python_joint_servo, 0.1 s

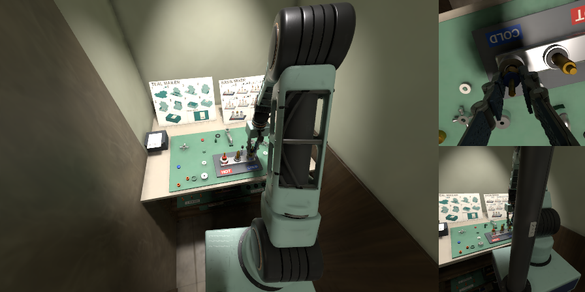R joints 2 31 -10 111 8 38 -23, 480 -82 112, 0 0 -100, -12 99 0, 23. Torso joints 398. Base. Camera -2 129 712, 66 -5 -75, -8 -100 0
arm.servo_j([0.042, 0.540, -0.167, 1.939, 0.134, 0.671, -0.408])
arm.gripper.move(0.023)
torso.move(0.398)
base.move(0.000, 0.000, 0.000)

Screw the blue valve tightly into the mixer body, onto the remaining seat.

arm.servo_j([0.043, 0.548, -0.165, 1.940, 0.136, 0.661, -0.410])
arm.gripper.move(0.012)
